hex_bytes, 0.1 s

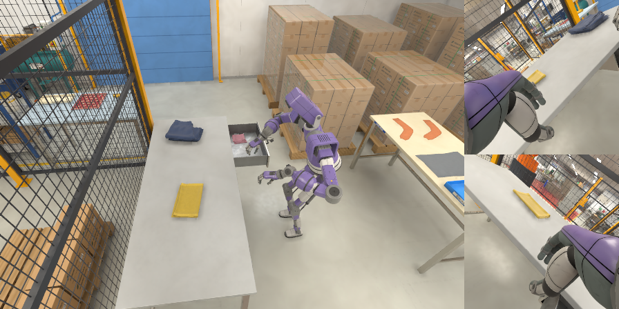R 175 1340 1479, -18 98 -9, -88 -20 -44, 40, tips 15 19 124, 21 74 125, 4 74 125, -13 75 122. L 238 1289 1124, -25 97 7, 94 26 -24, 42, tips 15 -18 124, 21 -76 126, 4 -76 126, -13 -76 122. Base. Camera 2262, 0 68 74, 100 -1 0

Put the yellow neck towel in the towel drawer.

8008008008008008009358008008008008008008008008008008008008008008008008008008F480080080080080080080080080080080080080084B800
